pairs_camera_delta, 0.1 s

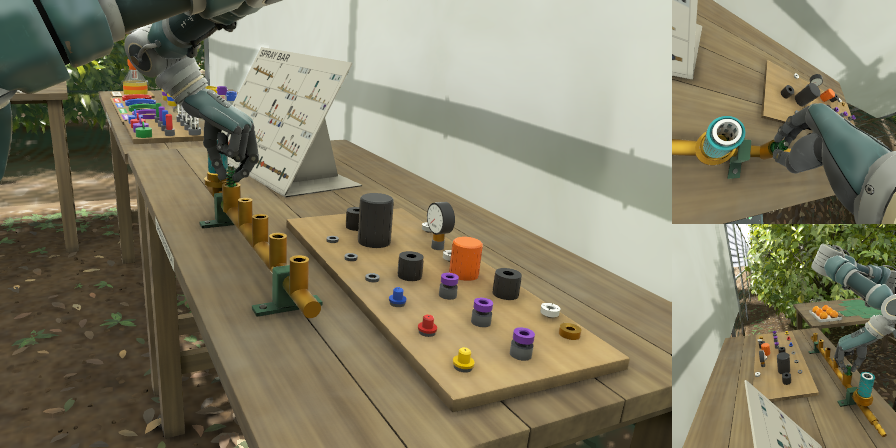R -173 -86 978, -3 94 33, 100 3 0, 9, tips 15 33 124, 24 56 125, 6 57 125, -10 42 58, -21 41 52. Base. Camera 369, 4 -94 -34

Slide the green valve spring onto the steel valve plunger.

position x=+0 y=+0 z=+0 grip=-9 thumb thumb_x=+0 thumb_y=+8 thumb_z=-2 index index_x=-1 index_y=-3 index_z=+0 middle middle_x=+0 middle_y=-4 middle_z=-1 ring ring_x=+0 ring_y=+0 ring_z=+0 little little_x=+0 little_y=-1 little_z=+1 | base forward=+0 left=+0 turn_left=+0.0
